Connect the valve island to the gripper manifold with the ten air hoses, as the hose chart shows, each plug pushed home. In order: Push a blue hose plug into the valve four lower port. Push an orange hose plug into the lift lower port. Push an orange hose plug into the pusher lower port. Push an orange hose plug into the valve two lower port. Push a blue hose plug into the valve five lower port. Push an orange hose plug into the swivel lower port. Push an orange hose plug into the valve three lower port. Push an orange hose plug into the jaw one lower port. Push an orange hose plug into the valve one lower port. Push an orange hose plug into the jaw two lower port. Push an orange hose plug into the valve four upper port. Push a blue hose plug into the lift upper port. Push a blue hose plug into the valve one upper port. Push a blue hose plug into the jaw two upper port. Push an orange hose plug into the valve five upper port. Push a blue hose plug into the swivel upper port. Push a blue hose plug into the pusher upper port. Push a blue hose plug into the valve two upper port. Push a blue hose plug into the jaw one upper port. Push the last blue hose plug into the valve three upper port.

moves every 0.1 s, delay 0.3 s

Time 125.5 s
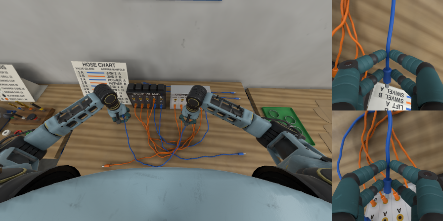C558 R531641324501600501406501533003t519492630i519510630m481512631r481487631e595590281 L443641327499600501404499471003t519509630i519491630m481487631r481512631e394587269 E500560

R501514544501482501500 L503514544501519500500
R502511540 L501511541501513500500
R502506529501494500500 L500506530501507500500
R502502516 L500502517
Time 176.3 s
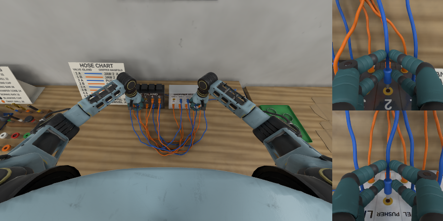C559 R550646347500600501400500502002t519492630i519510630m481513631r481488631e593589283 L457646348500600501400500502002t519509630i519491630m481488631r481512630e411587287 E500560

R500499505 L500500505
hold
hold
L500499501
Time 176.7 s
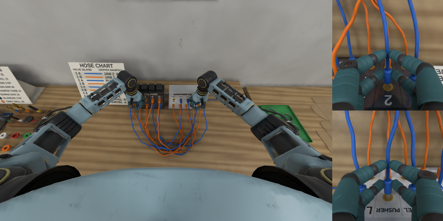C559 R550646349500600501400500502002t519492630i519510630m481513631r481488631e592589284 L457646351500600501400500502002t519509630i519491630m481488631r481512630e412587288 E500560

hold
hold
R500499503 L500499503
R500499506501499500500 L500499507499501500500
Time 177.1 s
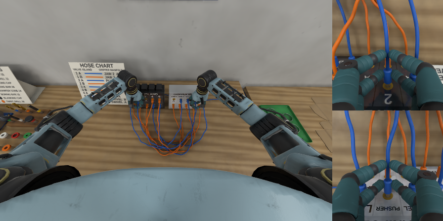C558 R550646350500600501400500502002t519492630i519510630m481512631r481488631e592589285 L457647352500600501400500502002t519509630i519491630m481488631r481512630e412587289 E500560

R500499512 L500499512
R501499516 L500500516
R500499515 L500500515
R500499514 L500500514
hold
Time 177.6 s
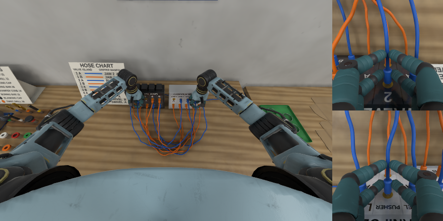C558 R550646352500600501400500501002t519492630i519510630m481512631r481488631e590588287 L457646354500600500400500503002t519509630i519491630m481488631r481512630e415586292 E500560

L500500509
R500500504 L500500503
R500500497 L500500497
R500500495 L500500496
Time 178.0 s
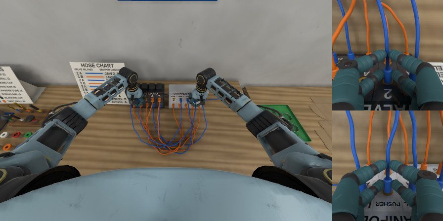C558 R550646356500600501400500501002t519492630i519510630m481512631r481488631e588588291 L457646357500600500400500503002t519509630i519491630m481488631r481512630e416586295 E500560

hold
Rt499513494
hold
Rm500477489
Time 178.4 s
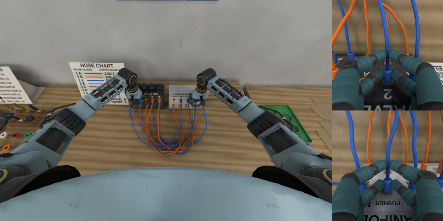C558 R550646353500600502400500501002t519492630i519510630m481512631r481488631e590588286 L457647354500600500400500503002t519509630i519491630m481488631r481512630e414586291 E500560

hold
Rt499511495i500482491m500480490r500521490 Lt500486493i500521488m500524487r500476488
Rt499502498i500492496m500490495r500510495 Lt500495497i500510495m500512494r500488494
Rt499493501i500504500m500502499r500498499 Lt500506500i500496500m500498499r500501499
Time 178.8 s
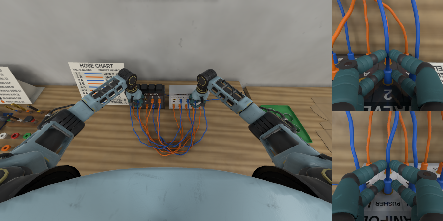C559 R550646352500600502400500501002t519492630i519510630m481512631r481488631e591588285 L457646354500600500400500503002t519509630i519491630m481488631r481512630e414586290 E500560

Rt500489501i500509501m500507500r500493500 Lt500510501i500491501m500493500r500506501
Rt500489501i500510501m500507500r500493500 Lt500511502i500489502m500493501r500507501
Rt500494501i500507501 Lt500506501i500493501m500494501r500506501
Rt500499500i500503500m500502500r500498500 Lm500498500r500503500
Lr500501500
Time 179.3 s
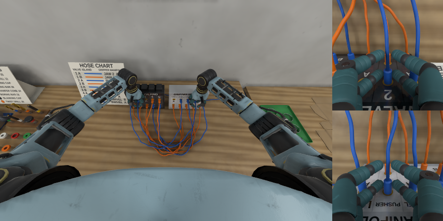C559 R550646352500600502400500501018t519482631i519516631m481517631r481483631e591588285 L457646354500600500400500503018t519518631i519484630m481483631r481517631e414586290 E500560

Rt500501500 Lr500499500
hold
R500496497 L500495496
R500490495 L500488493
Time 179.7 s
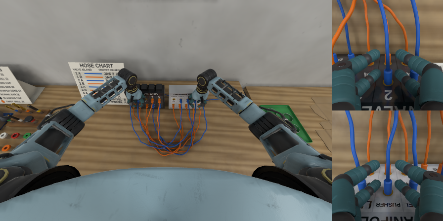C559 R550646352500600502400500501023t519481631i519519631m481520631r481480631e591588285 L457646354500600500400500503023t519520631i519481631m481481631r481520631e414586290 E500560

R500484490500501500500 L499481487500497500500
R501479484499504500500 L498477477500492500500
R503479475499508500500 L496478468500486500500
R504480466499512500500 L495481460500481500500
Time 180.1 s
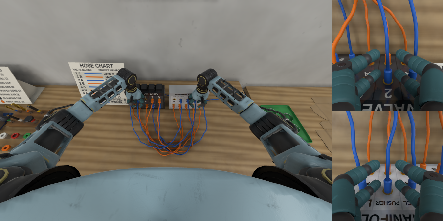C559 R550644351500600502400500501022t519481631i519519631m481520631r481480631e591588285 L457644353500600500400500503023t519520631i519481631m481481631r481519631e413586290 E500560

R508484463499516500500 L490484457499478499500
R513486466499518500500 L484487456499477499500
R521490476498519500500 L477489458499476500500
R529493488498519500500 L469491459499476500500
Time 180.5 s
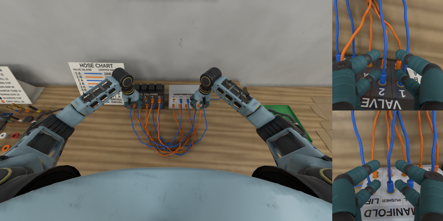C559 R551637342500600502401500513022t519481631i519519631m481520631r481480631e598588280 L455637341500600501401500484023t519520631i519481631m481481631r481519631e404587283 E500560

R536496500498519500500 L463493460499476500500
R541498508499519500500 L459494460499476500500
R543499512500519500500 L457494460499476500500
R545499514500519500500 L456494460499476500500
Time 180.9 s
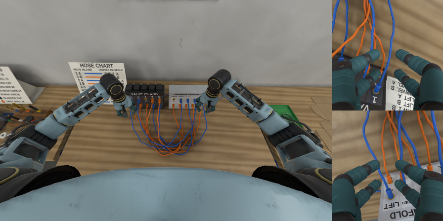C558 R559634337500600500406500534022t519481631i519519631m481520631r481480631e604587275 L446634328500600501409501458023t519520631i519481631m481481631r481519631e393584272 E500560

R546498515500519500500 L456494460499477500500
R546498516500519500500 L455494461499477500500
R546498516501519499500 L455494461499477500500
R546499516501519499500 L455494462499476500500
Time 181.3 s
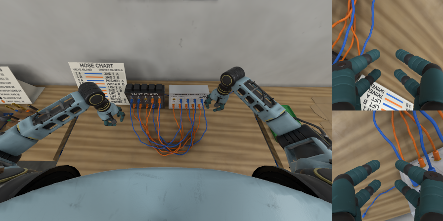C558 R572634340500600500414500551022t519481631i519519631m481520631r481480631e607585273 L434632317500600501422501438023t519520631i519481631m481481631r481519631e384577261 E500560

R546499516501519499500 L455493462499476500500e496404478
R546499516501519500500 L455493462499476500500e507411481
R547499517500519500500 L454493462499476499500
R547499517500519499500 L453493462499476499500
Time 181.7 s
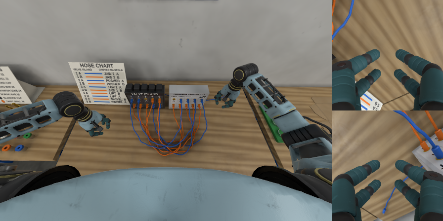C558 R589634347500600500429500571022t519481631i519519631m481520631r481480631e610582273 L417631304500600501443501418023t519520631i519481631m481481631r481519631e374544248 E500560

R545499516500519499500 L453493463500476500500
R542499515501518499500 L454493464500476500500
R537499513501516499500 L459494467500479501500
R531499511501512499500 L466495472500482501500
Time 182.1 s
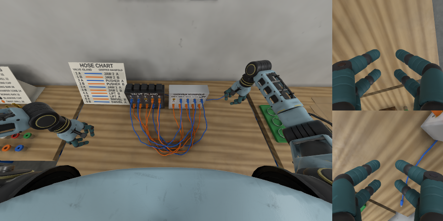C558 R604634353499600499446500584022t519481631i519519631m481520631r481480631e609580276 L402629292501600500468500405023t519520631i519481631m481481631r481519631e379520241 E500560

R521499507501508499500 L476496480500488500500
L486498489500493500500
R505499501
R502499500500501499500
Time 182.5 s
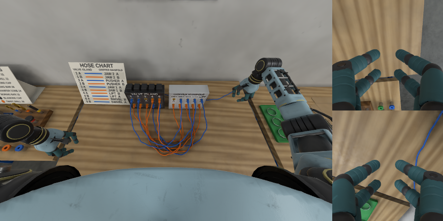C558 R615634357499600500460500592022t519481631i519519631m481520631r481480631e607577281 L390627283500600501489501401023t519520631i519481631m481481631r481519631e384511235 E500560

hold
hold
hold
hold
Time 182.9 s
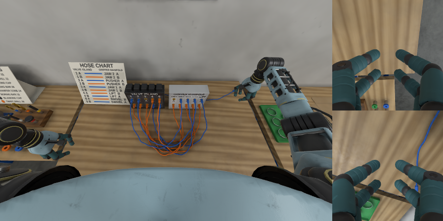C558 R617634357500600500462500592022t519481631i519519631m481520631r481480631e607577281 L388627282500600501491501400023t519520631i519481631m481481631r481519631e384511235 E500560

B502494503
B506483509
B511470516
B516460522
R506504501 B519452526
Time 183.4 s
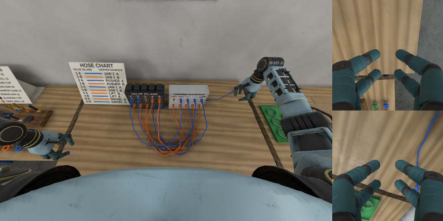C558 R617633357500600500462500592022t519481631i519519631m481520631r481480631e607577281 L388627282500600501491501400023t519520631i519481631m481481631r481519631e385511235 E500560

B521446529
B522444531
B522444531
L498500498 B520447529
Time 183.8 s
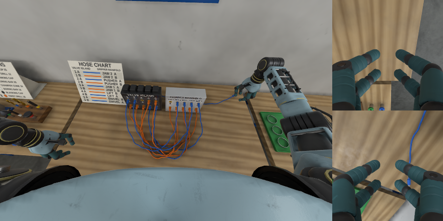C558 R617634357500600500462500592022t519481631i519519631m481520631r481480631e609577284 L389627282500600501491501400023t519520631i519481631m481481631r481519631e388511235 E500560

B518453526
B515461521
B511470516
B507482510
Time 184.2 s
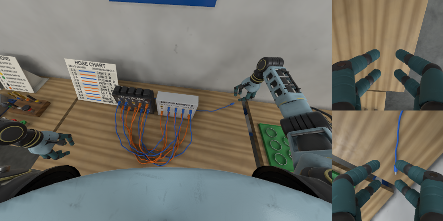C559 R616634357500600500462500592022t519481631i519519631m481520631r481480631e608577283 L388627281500600501491501400023t519520631i519481631m481481631r481519631e386511234 E500560

hold
hold
hold
hold
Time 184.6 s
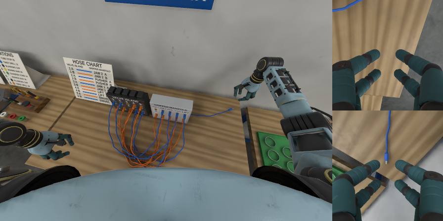C559 R615634357499600500462500592022t519481631i519519631m481520631r481480631e605577280 L387626281500600501491501400023t519520631i519481631m481481631r481519631e382511234 E500560

hold
hold
hold
hold
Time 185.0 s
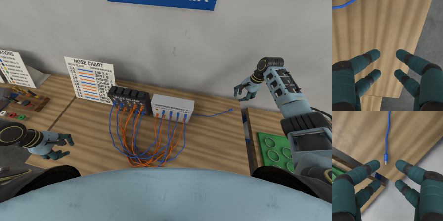C558 R617633357500600500462500592022t519481631i519519631m481520631r481480631e608577281 L389627281500600501491501400023t519520631i519481631m481481631r481519631e386511235 E500560

L499500498500500500500
hold
hold
hold
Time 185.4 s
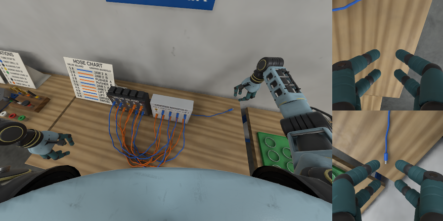C558 R616634357500600500462500592022t519481631i519519631m481520631r481480631e606577281 L388627281500600501491501400023t519520631i519481631m481481631r481519631e384511235 E500560

hold
R500502499 L500502499
R500507499e499508501 L500508499e500508500
R500515498e499516501 L500516499e500517500
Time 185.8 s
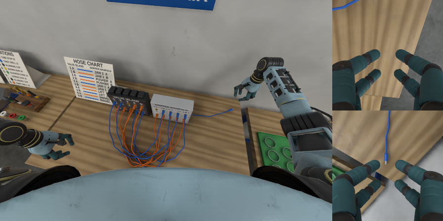C558 R617634357500600500462500592022t519481631i519519631m481520631r481480631e607577281 L388627281500600500491500400023t519520631i519481631m481481631r481519631e384511235 E500560

R500523499e499524501 L500524499e499524500
R500530499e498527501 L500530499e498530502
R500532499e498528501 L500532499e498531503
R500530499e499528501 L500530499e499529502
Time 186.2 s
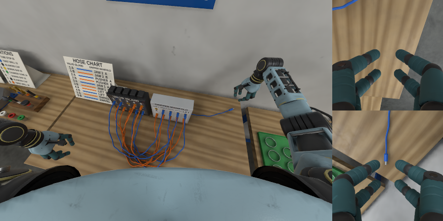C558 R617634357500600500462500592022t519481631i519519631m481520631r481480631e607577281 L388627281500600500491500400023t519520631i519481631m481481631r481519631e384511235 E500560

R500529499e499528501 L500529499e499529501
R500527498e499528501 L500527498e500528500
R500527498e499527501 L500526498e500528500
R500527498e499527501 L500526499e500527500
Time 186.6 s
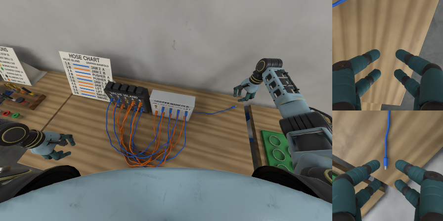C558 R617635357500600500462500592022t519481631i519519631m481520631r481480631e606579281 L388628281500600500491500400023t519520631i519481631m481481631r481519631e384513236 E500560

R500526499e499527501 L500526499e500527500
R500526499e499527501 L500526499e500528500
R500525499e500526501 L500526499e500527500
R500522499e501525501 L500522499e502525498
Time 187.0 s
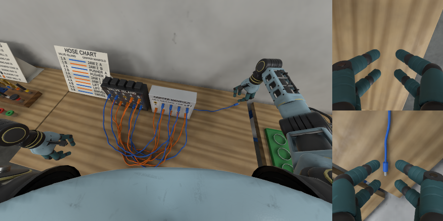C558 R617636357500600500462500592022t519481631i519519631m481520631r481480631e606579281 L388629281500600500491500400023t519520631i519481631m481481631r481519631e383513236 E500560

R500515499e501521501 L500516499e503519497
R500508499
hold
hold
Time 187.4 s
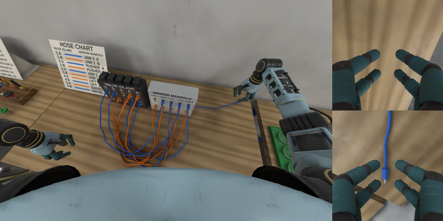C558 R617635357500600500462500592022t519481631i519519631m481520631r481480631e607578281 L388628281500600500491500400023t519520631i519481631m481481631r481519631e384512235 E500560

hold
R502506498500501500500
R503513497500502500500
R504520496500503500500
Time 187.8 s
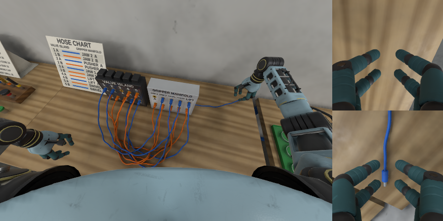C558 R617633357500600500462500592022t519481631i519519631m481520631r481480631e607577281 L388627281500600500491500400023t519520631i519481631m481481631r481519631e384511235 E500560

R504524496
R503523497
R502519498501501500500
R501512499
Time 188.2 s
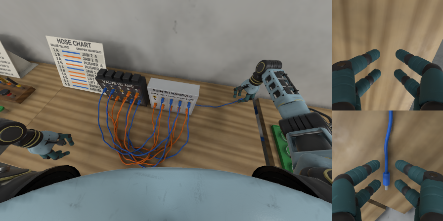C558 R617638356500600500464500593022t519481631i519519631m481520631r481480631e606578281 L388627281500600500491500400023t519520631i519481631m481481631r481519631e384511235 E500560

hold
hold
hold
hold
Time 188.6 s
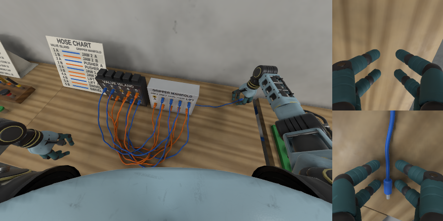C558 R618643356500600500465500594022t519481631i519519631m481520631r481481631e605580281 L388627281500600500491500400023t519520631i519481631m481481631r481519631e384511235 E500560

Rt500504500i500496500m500496500r500504500
hold
Rt500505500i500496500m500496500r500504500
Rt500505500i500496500m500496500r500504500
Rt500505500i500496500m500496500r500504500
Rt500505500i500496500m500496500r500504500
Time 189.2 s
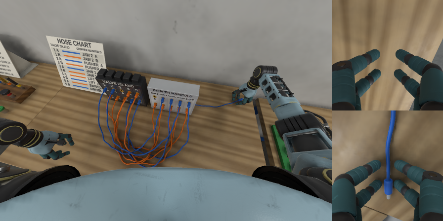C558 R618643356500600500465500594017t519484631i519517631m481517631r481483631e605580282 L388627282500600500491500400023t519520631i519481631m481481631r481519631e385511235 E500560

Ri500496500m500501500r500499500
R500503499500500500500t500507497i500489495m500488495r500513495
Rt500515492i500476487m500474487r500527487
Rt500517490i500474484m500471484r500530484
